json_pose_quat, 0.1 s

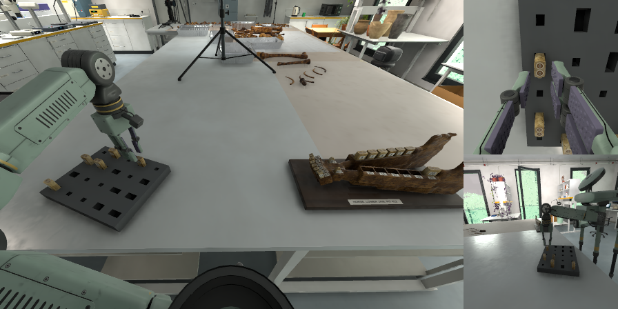R 644 307 90, 0 0 -100, -93 36 0, 26. Base. Head -1 43. Camera 239 -1 451, 73 -1 -68, -1 -100 0
{"arm": {"position": [0.644, 0.307, 0.090], "rotation": [0.002, -0.567, 0.824, 0.001], "gripper": 0.026}, "base": [0.000, 0.000, 0.000], "head": [-0.009, 0.750]}

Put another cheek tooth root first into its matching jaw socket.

{"arm": {"position": [0.645, 0.306, 0.082]}}
